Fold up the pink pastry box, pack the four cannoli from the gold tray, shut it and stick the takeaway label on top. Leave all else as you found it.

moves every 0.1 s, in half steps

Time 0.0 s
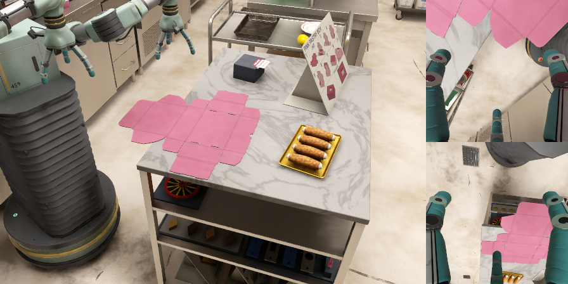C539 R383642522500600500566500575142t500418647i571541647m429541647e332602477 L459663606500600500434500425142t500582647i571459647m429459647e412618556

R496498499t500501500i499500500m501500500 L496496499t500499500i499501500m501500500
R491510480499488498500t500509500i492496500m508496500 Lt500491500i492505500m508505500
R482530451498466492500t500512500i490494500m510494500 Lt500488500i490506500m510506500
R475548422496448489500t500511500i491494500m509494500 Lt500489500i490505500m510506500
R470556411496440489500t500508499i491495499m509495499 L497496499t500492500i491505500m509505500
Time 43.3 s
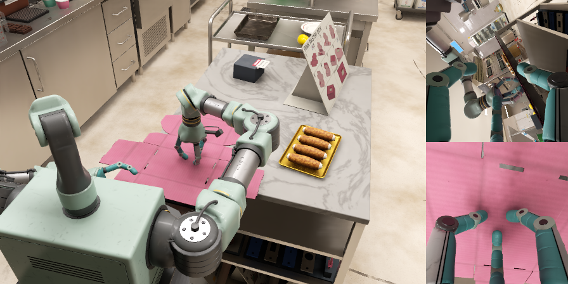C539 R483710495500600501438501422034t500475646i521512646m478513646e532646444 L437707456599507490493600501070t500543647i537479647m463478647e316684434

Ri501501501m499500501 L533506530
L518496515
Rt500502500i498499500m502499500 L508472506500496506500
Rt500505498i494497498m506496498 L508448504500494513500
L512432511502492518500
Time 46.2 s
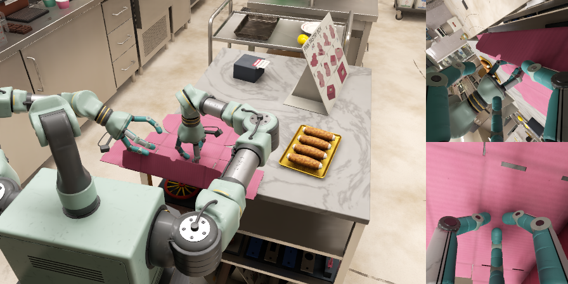C539 R482711495500600502438501422021t500480644i516509644m484509644e532646444 L451683481584553487448585510078t500551647i539477647m461477646e339637462

R506478494496502501500t500495502 L514484506519522534500t500499500
R512462505495514510500t500494502i506504502 L519498513522528543500t500497500
R517448520493530519500t500494501i506504501m495503501 L520502517523530545500t500495500
R523450526492544528500t500494501i506503501m495503501 L523504518525530545500
R527458527491548530500t500495500i505503500 L525506519523530545500t500497500
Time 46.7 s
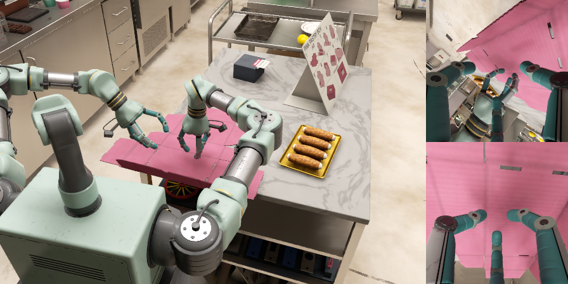C539 R485704498491600498427492432039t500472647i524514647m477513646e533644443 L454682484562577483431563534076t500547647i539477647m461477646e355621466

R535466524491550530500 L526510521523530547500
R540470521491550530500 L526512523523530547500
R545476517491550530500 L526516521525530546500
R548480512491550530500 L524520517525530545500
R549484508491548530500 L521522514525530545500
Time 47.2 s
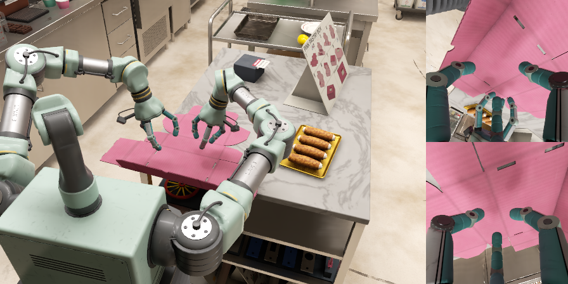C539 R493698503467594499412469465045t500469646i527515646m474515647e541648439 L459687489527595488426529560075t500546647i539477647m461477646e381610467

R552488504491548530500 L516526512523530545500
R552492500491548530500 L509538503520524538500
R556494497491550530500 L503554495515518529500
R554494491491550530500 L496574487509510516500
R555498489491550530500 L492584482
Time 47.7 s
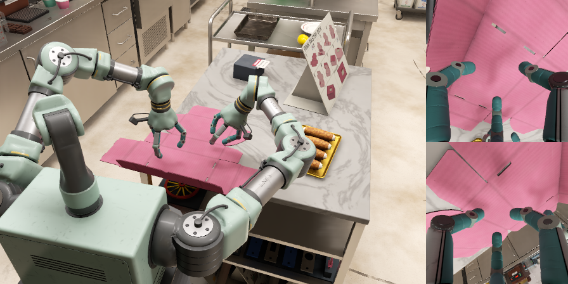C539 R504696504447585509415447501045t500469646i527515646m474515647e553656430 L460697491500600499433501575075t500546647i539477647m461477646e401609465

R560502483492544528500 L493568483
R570508477495538523500 L494536489
R585524471496524514500
R594540466498512507500
R573538472
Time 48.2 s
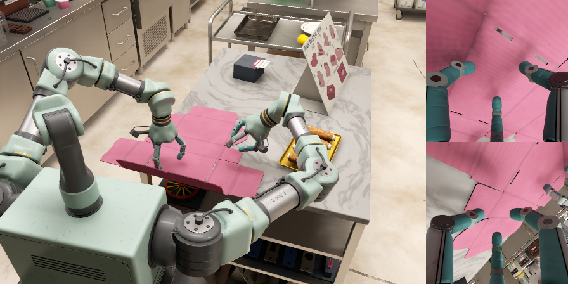C539 R521700499439576521428435524045t500469646i527515646m474515647e564663417 L460706488500600500434500575075t500546647i539477647m461477646e402613467

R539522483
hold
hold
hold
hold
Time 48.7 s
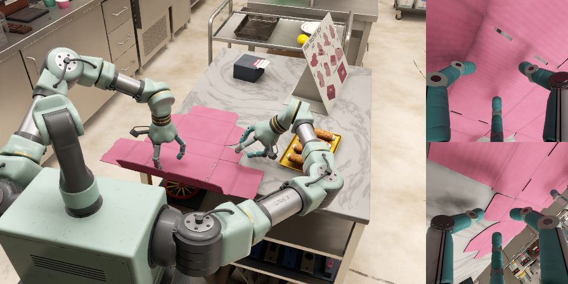C539 R526703497439576520428435524045t500469646i527515646m474515647e566664415 L460706489500600499434500575075t500546647i539477647m461477646e401613467

hold
R496496499 L497498499
R494496500 L496498499
hold
R495498497
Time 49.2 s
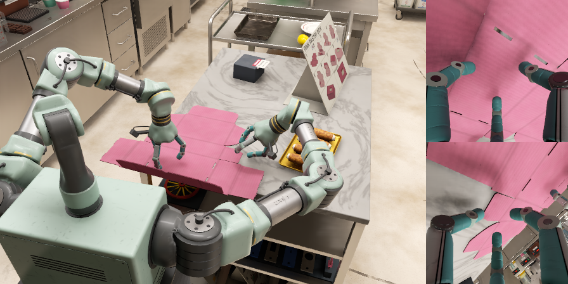C539 R526703497439576520428435524045t500469646i527515646m474515647e566664415 L460706489500600499434500575075t500546647i539477647m461477646e401613467

hold
hold
hold
R491508497500502500500 L496520501500504500500
R486516496500506500500 L495538504502506499500
R488516495 L494536502508504498500e494528514
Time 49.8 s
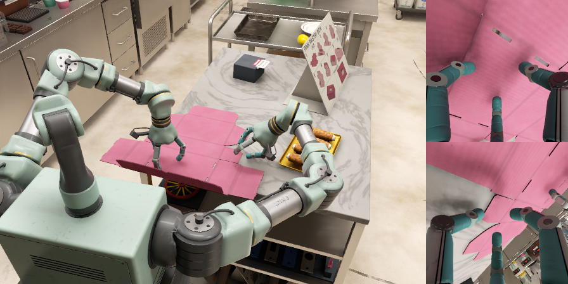C539 R525705497439576521428435525045t500469646i527515646m474515647e566666414 L459709489500600500435500576075t500546647i539477647m461477646e402615468

L496514499515502495500e488510508
L494502496521500493500e484500503
L496502495521500493500
L497504497515500495500
R494498502 L497506499510500497500
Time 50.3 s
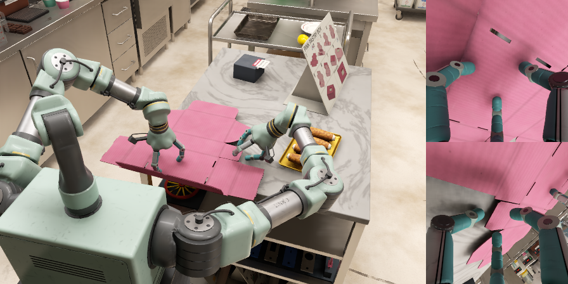C539 R524706497439576522428435526045t500469646i527515646m474515647e566666414 L459710489503599510435494576076t500546647i539477645m461477646e399614468

R481498506 Li500500502
R466498511
R454498515
R454496513499500498500t500503500i497498500m502499500 L496508501502500499500
R463494510496500489500t500504499i496497499m505497498 L497514503494500502500i499500502
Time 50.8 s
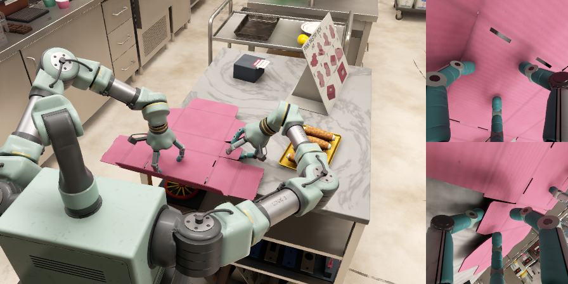C539 R518706499439576522428435526044t500469646i526515646m474515647e564667417 L459709489504599512435494576076t500546647i540477646m461477646e398613468

R474492504493500479500t500508498i491495497m510494497 L497520505487500504500
R482490502491500471500t500510496i487493494m514492494 L497524505482500508500
R484488501488500470500t500508497i491495496m509495496 L497528505482500508500
R483486505486498469500t500506498i493496497m507496497 L497526503487500506500m500500501
R481482506484498469500t500502499i499500500m501500500
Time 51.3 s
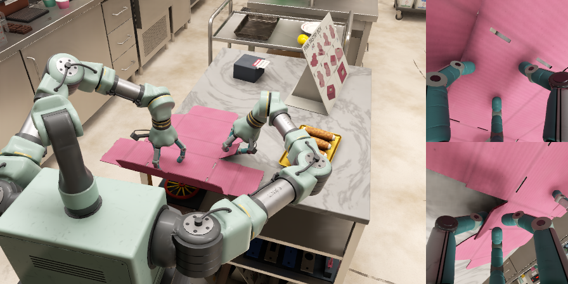C539 R514705500455588516418452530019t500478644i514508642m488507641e560660423 L459710490500600499435501576076t500545646i540477647m461477646e400618470

R480480509482498470500t500503499i498499500m502499500
R480480509482498470500t500501500i502501501m498501501 Li499500501
R480482509482498470500t500503499i499499500m501499499
R480484509483498472500t500501500i502501501m498501501 Lm499501502
R477486507483498472500t500503499i499499499m501499499
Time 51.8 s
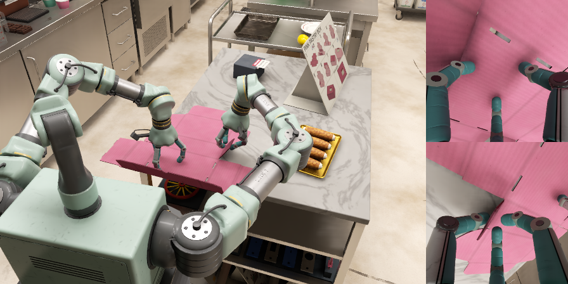C539 R511702501475597502409476533017t500479644i513508642m488507641e548649434 L459710490500600498435501576076t500545646i540477647m461477646e401619470

R477488507485500471500t500500499i501501501m499501501 Lm499502502
R475492508485498471500t500502499i498499499m502499499 Li498500501
R478494509485498473500t500503499i498499499m502499499
R483494507490498482500t500508498i493496498m507496498 Lm498502502
R490496503495500491500t500508498i494496498
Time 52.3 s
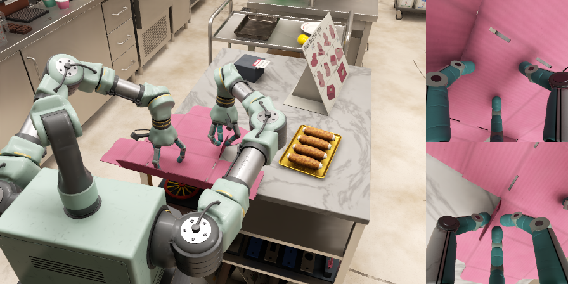C539 R507700503495599491406498534013t500481643i511507641m490506641e534642442 L459710490500600498436501576075t500545646i540477647m461477646e400619470

Rt500507498i494497498m505497498
Rt500504500i498499501m502499501
Rt500504500i498499500m502499500
Rt500504499i497498499m504498499 Li497500500
Rt500506498i494497497m506497497 Lm497502501
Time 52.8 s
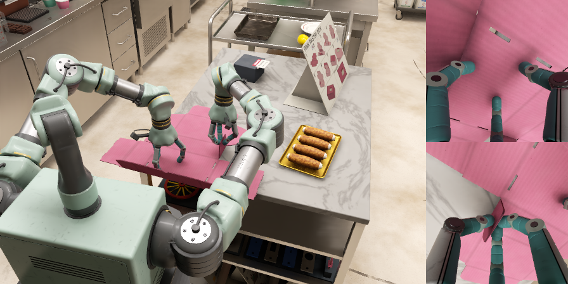C539 R507700503496599490406499534003t500487643i508504641m494503641e533641443 L460710490501600499436501577075t500545647i540477647m461477647e400619470

Rt500506498
Rt500506498m506497497
Rt500506498i494497498m506496497
Rm507496497 Lm497502502
R497498497t500507497i493496497
R493494485506500498500m508496496 Lt500501501m496502502
R488488470511500496500t500508497i493496496m508495496 Li496500500
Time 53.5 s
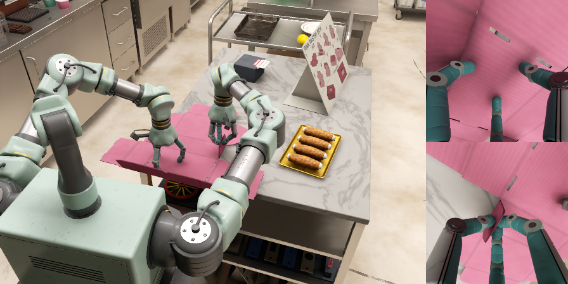C539 R506699502496600492406499534001t500489644i506504642m494503642e534641442 L459710490501600499436501577075t500545647i540477647m461477646e400618470

R484486457515500495500
R482490449515500493500
R481496447513500496500t500509496i492495496m509495495
R479502448513500496500 Lt500501500
R480510450513502496500i492495495
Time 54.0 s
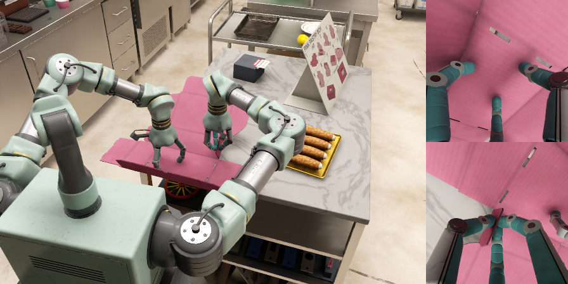C539 R503698493501600505406499534000t500489645i506504643m494503643e545641435 L460710490500600499436501577075t500545647i540477647m461477647e400618470

R480518452515504495500t500509495i491495494m510494494 Lm495503502
R480526456513508496500
R478534463511514496500
R475538474502514499500
R474542485495510504500t500509496
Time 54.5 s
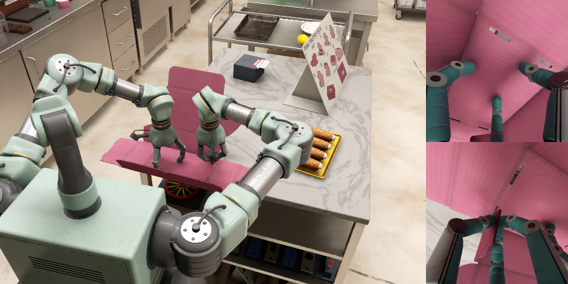C539 R498704485504599513409499541000t500490644i506504643m495504643e550645432 L460710489501600499436501577075t500546647i540477646m461478647e400618470

R481542493
R491540499
R500540500498502501500 Lm495502501
R503538501 L496520499
R504540501 L496500499
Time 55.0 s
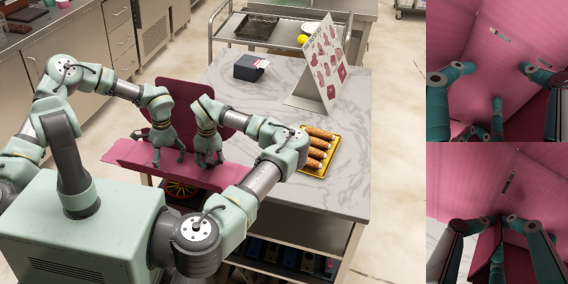C539 R496710484503599510409498542000t500490644i506505643m495504643e549650433 L459710489501600499436501577075t500546647i539477646m461478647e400619470

R506542498 L494474500496500501500t500497500i495502500m500502501
R506534498 L480440502495508485500t500495499i494504499m506504499
L465412503493516464500t500489498i489508498m516507497
Rt500506498 L448408502491522451500t500485497i485510496m521510495
L444418501489526447500t500501501i504498501m498498501
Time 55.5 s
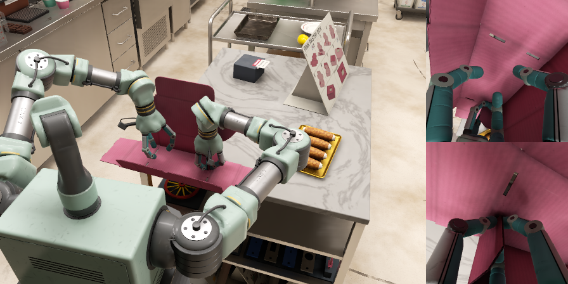C539 R497711484503599511409498542000t500492642i506506642m495505643e549651433 L454696490521598493446517582045t500533645i525485644m475486644e384615470

L443434499489526447500m492495502
L446448496491526444500t500509502
L443466487494518443500
L439480480500510441500
L433490469502502441500m499499500
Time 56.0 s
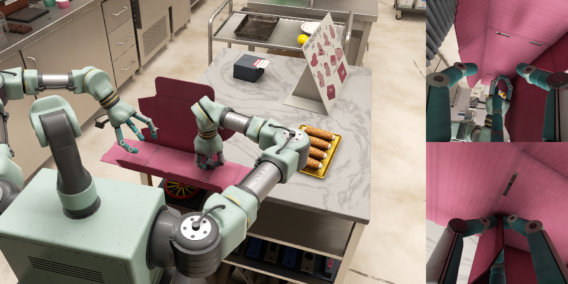C539 R497711484503599510409498542000t500492642i506506642m495505643e549651433 L442687487558580484471538588068t500542647i536479647m464480647e349627466

L433494462503500438500
L435496462503498438500
L436502470504498440500
L437518487503498451500
L442542502503498463500
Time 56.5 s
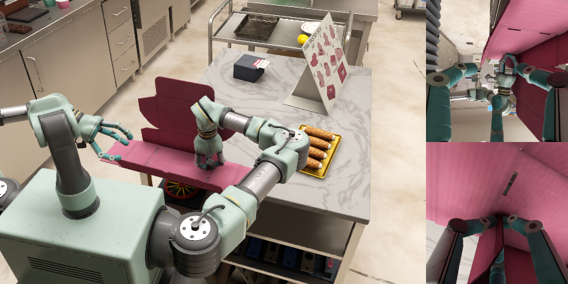C539 R497711484503599510410498543000t500492642i506506642m495505643e549651433 L427687481587548487488545589068t500542647i536479647m464479647e321649449

L466572517502498479500
L489592525
L504574520
L506538511
L503508503
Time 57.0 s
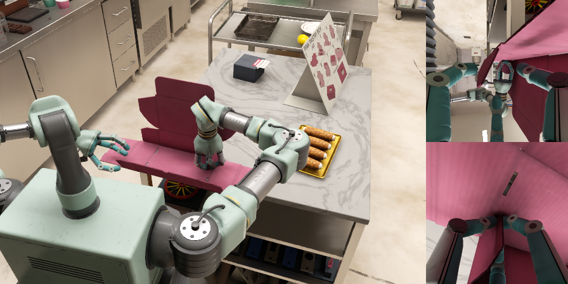C539 R497711484503599510409499542000t500492642i506506642m495505643e549651433 L425701484590542488491545589068t500542647i536479647m464479647e320660448

hold
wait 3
L505500503
hold
hold
hold
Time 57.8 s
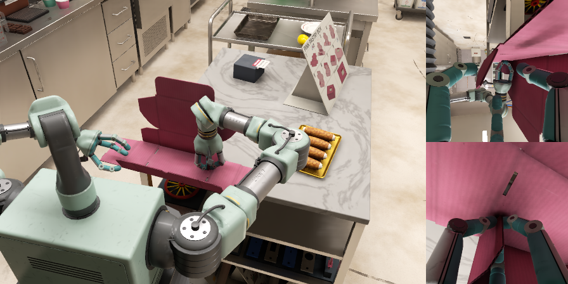C539 R497711484503599510409499543000t500492642i506506642m495505643e549651433 L425701485590542488491545589068t500542647i536479647m464479647e320660448

L512490524499500503500
L523480547499500504500
L539474563501500508500e550476551
L549478562501500510500
L560482550501500510500i499501500
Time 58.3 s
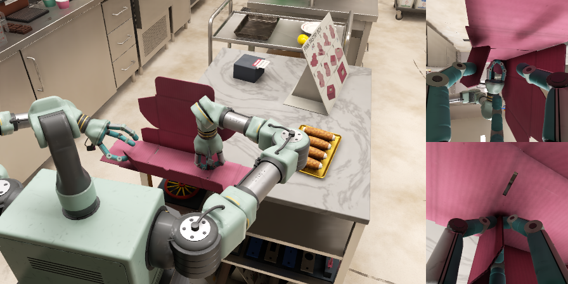C539 R497711484503599510409499543000t500492642i506506642m495505643e549651433 L431697495588547487489545589069t500542647i537478647m464479647e327657455

L570488534501500510500
L578494515503500510500
L580500500503502510500i498502500
L579504483502512508500
L572506471502524508500
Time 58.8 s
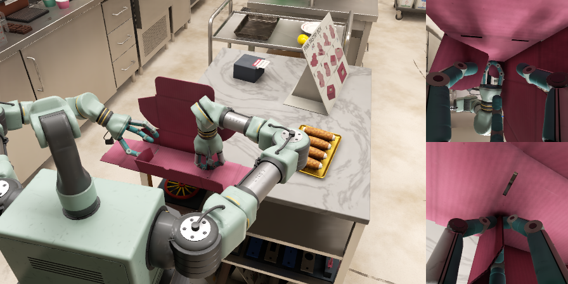C539 R497711484503599510409499542000t500492642i506506642m495505643e549651433 L448697496584553484490543590068t500542647i536480647m464479647e341653465

L563510461502534506500
L554510458502540506500
L543512457502544506500
L535512459502544506500i500499500
L526512462501544504500
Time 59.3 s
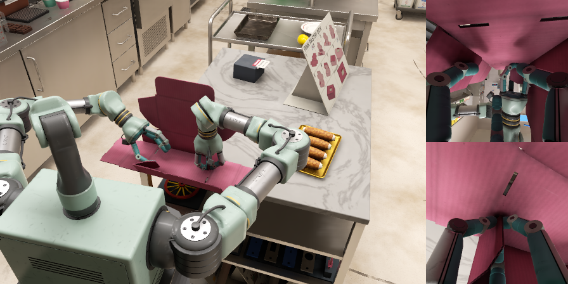C539 R497711484503599510409498542000t500492642i506506642m495505643e549651433 L458699486572557461517541590067t500542647i535480647m464479647e356653472

L517512467501540504500
L510508478501528502500i501498500
hold
L501500497500504500500
L500498500500498500500i502498500
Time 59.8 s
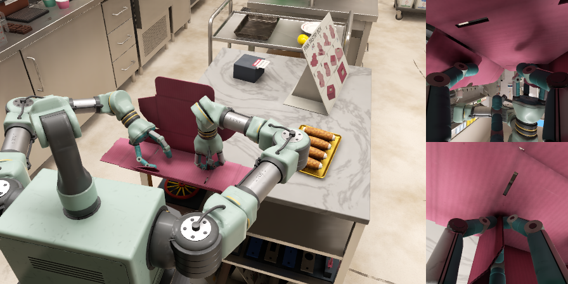C539 R497711484503599510409498542000t500492642i506506642m495505643e549651433 L459701482565557450530541586067t500542647i535479646m464479647e363654474

L497490511499486498500
L492482521497470497500
L481478533497460497500i502499500
L472480536499456496500
L462484539499454496500
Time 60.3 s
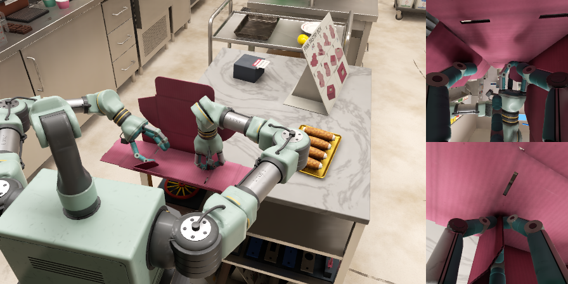C539 R497711484503599510409498542000t500492642i506506642m495505643e549651433 L456697488576556466510541590069t500542647i537478646m464479647e354653471

L455490542498458492500e431496469
L436500550494478487500e450520476
L418506558492500482500i500501500
L405510564494512481500i499501500
L403504565495512483500
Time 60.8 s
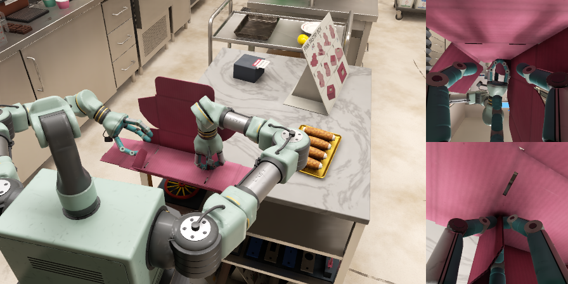C539 R497711484503599510409498542000t500492642i506506642m495505643e549651433 L439697501584546472506545589069t500542647i537479646m464479647e344657466

L417502569
L439498572498504494500
L480500569
L517500560
L546500525501500502500
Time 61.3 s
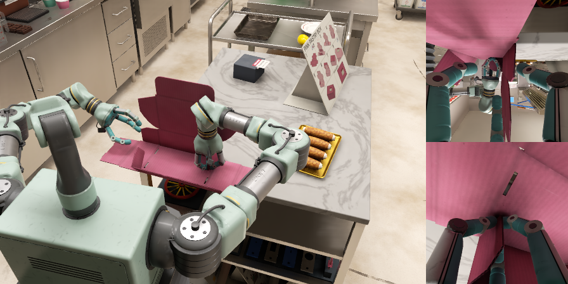C539 R497711484503599510409499542000t500492642i506506642m495505643e549651433 L432698515585542469510546588068t500542647i537479646m464479647e352660470

L555500487
L537498450
L514498431
L503498424
L514498424
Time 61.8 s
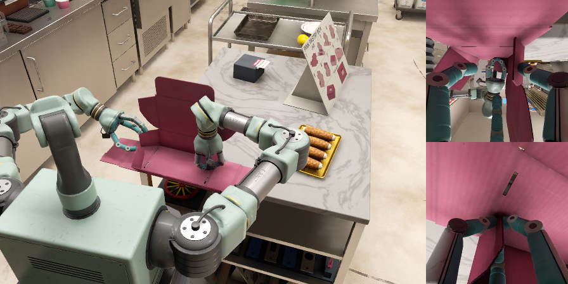C539 R497711484503599510409499542000t500492642i506506642m495505643e549651433 L437698504585543469509545589070t500544647i537479646m464479647e346660467

L538498433e477494488
L553498448t500497499
L542498468
hold
L510500493t500496500
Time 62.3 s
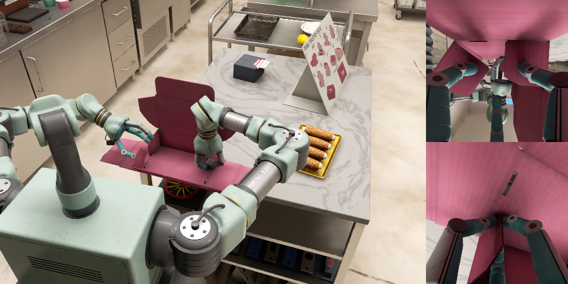C539 R497711484503599510410499543000t500491642i506506642m495505643e549651433 L443697496585543470508545589070t500545646i536479646m464479647e343659466

hold
Lt500494500
hold
Lt500493500
L501498497
L463494508t500493500
L420490519t500498500i504497500m495497500
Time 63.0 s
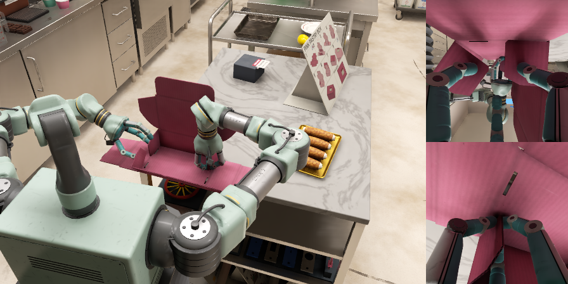C539 R497711484503599510409499542000t500492642i506506642m495505643e549651433 L442697496585543470509545589067t500540647i536479646m464479647e342659465

L389486521493496504500t500510500i509494500m490494500
Ri492492495 L388484511485490513500t500513500i509495500m491495500
L405486492476482522500t500511500
L421492481467476529500
L430496472462472533500
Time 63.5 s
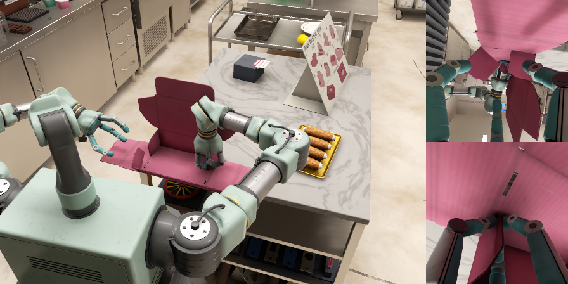C539 R497711484503599510409498542000t500492642i506506642m495505643e549651433 L419695497583548472495556583089t500552647i545474646m455474647e330654457

L436496470463470535500
L442496470463472535500
L450500476465472534500
L458516486467476529500
L465538496474480523500
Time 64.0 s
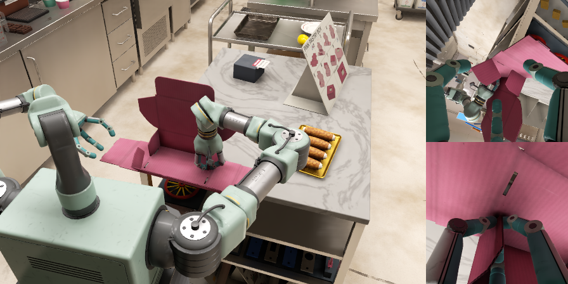C539 R497711484503599510409498542000t500492642i506506642m495505643e549651433 L406696491575562475462571560090t500553647i545474646m454474647e322648450

L479564500484488516500e506506506
L497580499e510520512
L523562493
L538534488
L536510488
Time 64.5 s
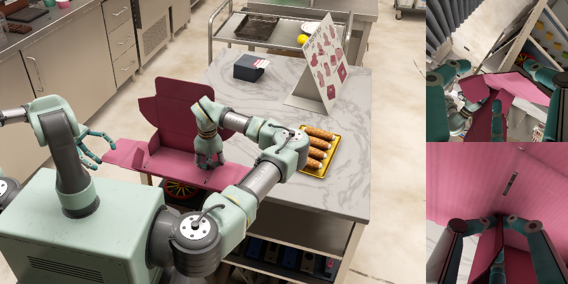C539 R497711484503599510410499543000t500492642i506506642m495505643e549651433 L406709490572565474455572553090t500553647i545474646m454474647e324651452

L521502493500500500500
hold
hold
L504466501
L510436499
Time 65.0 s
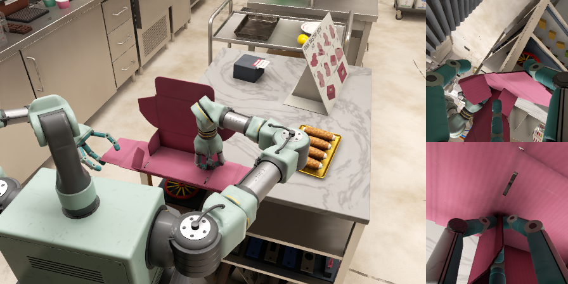C539 R497711484503599510410499543000t500492642i506506642m495505643e549651433 L409706490572564474455572553090t500553647i545474646m454474647e324651452

L513414496504504499500
L514416491510510497500
L511432488523522493500
L507450481536532487500t500499500
L502464474545540483500
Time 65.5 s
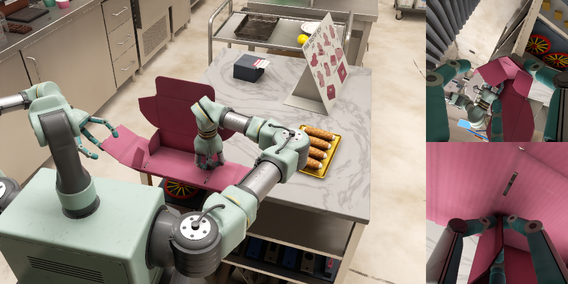C539 R497711484503599510410498543000t500492642i506506642m495505643e549651433 L410691487572565474467565569090t500554647i545474646m454474647e323645451

L501472470549544482500
R504530499492498502500 L502476474551544482500
R504530499485498505500 L506482479550544480500t500498500
R502528499481500506500 L508484485548544478500
R502528499479500507500 L511486488548542478500e497504497
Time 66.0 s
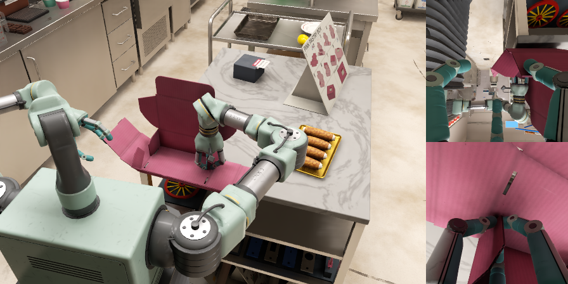C539 R497711484501600503409499542000t500491642i506506643m495505643e548651434 L411687482573563474503535594090t500553647i545474646m454474647e319646447

R502528499479500507500 L513488489547542477500t500498500e500502500
R501526497480498509500 L516488491549542476500
L517492493548542474500
L519494494548542474500
R503526495494500502500 L521496493551540475500
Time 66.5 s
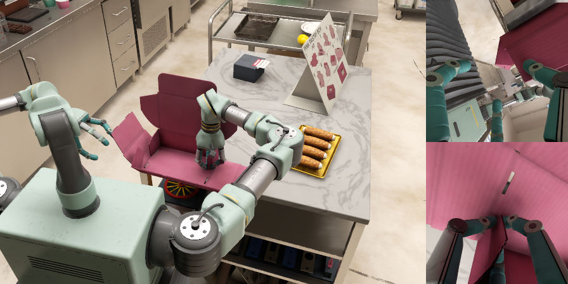C539 R497711484497600494409500542000t500491642i506506643m495504643e546651436 L414685480576559473536496593089t500552647i545474646m454474647e319647447

L523498495553536475500
L531502498555532474500
L537508503555528474500
L544510507557528474500
L547512508556526472500
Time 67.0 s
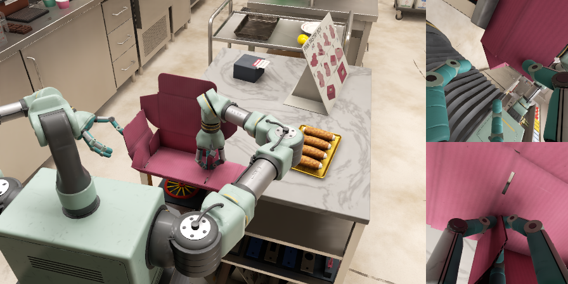C539 R497711484497600494409500542000t500491642i506506643m495505643e546651436 L421686481582553478551451571089t500551647i545474646m454474647e320652448

L543514509556528472500t500501499
L537514509554526472500t500504499i503498500m498499500
L530514507545518475500t500505500
L522514503533510479500t500506500m497498500
L517514501523504480500t500507500i503498500m496498500
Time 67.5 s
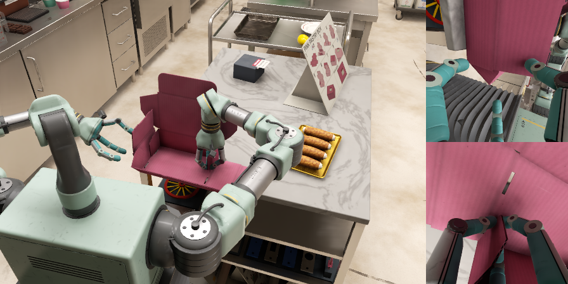C539 R497711484497600494409500542000t500491642i506506643m495505643e546651436 L428689482588543482547422541095t500556646i548472646m452473647e322659450

L513514500521502481500t500507500
L510514499519502479500t500508500i504498500m496498500
L510516499519502479500m497498500e498526492
L510516499519502479500t500507500i505497500m496497500e500528494
L511516501519502481500t500504500i503498500m497498500e502534493
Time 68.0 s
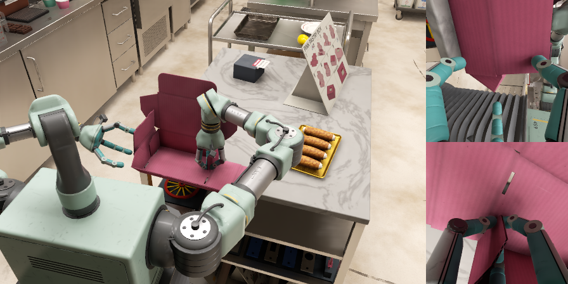C539 R497711484497600494409500542000t500491642i506506643m495505643e546651436 L430693483594531486534410528110t500566646i553469647m447469647e321666448

L513516500519502481500t500506500i505497500m495497500e504540494
L519514500519502479500t500501500i502499500m498499500
L529514499521498479500
L537510499523494480500t500493500i497501500m503501499
L535506499520492485500t500491501i495503501m504502501
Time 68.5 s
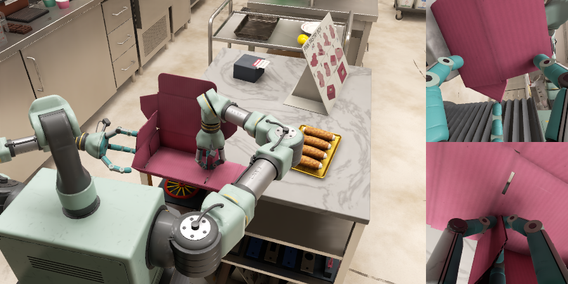C539 R497711484497600494409500542000t500491642i506506643m495505643e546651436 L436695483598518491519403513113t500567646i555468647m446469647e322675446

L525502500514496491500t500485501i488507501m511506501
L516498503510498497500t500479500i478513499m521512500
L510494505t500473498i469518495m531518496
L508492506504502501500
L507490508505502503500t500482496i484509495m518511494
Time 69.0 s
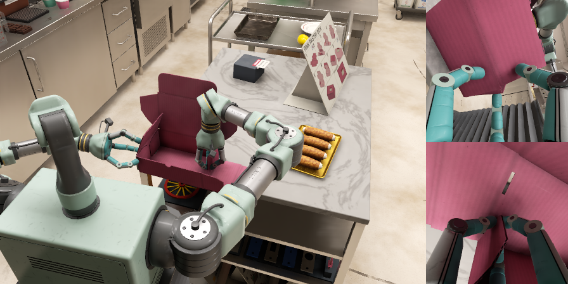C539 R497711484497600494409500542000t500491642i506506643m495505643e546651436 L438695484599515493516402507049t500539645i523486643m472484645e324678447

L509492510508504504500t500484497i491505498m512507496
L512492513508504504500t500488499i497502500m507504498
L516494518510506505500t500499501i505498502m499500501
L519494526512506505500t500514503i517491505m488493503
L521496519510506505500t500523503i525487505m481489503
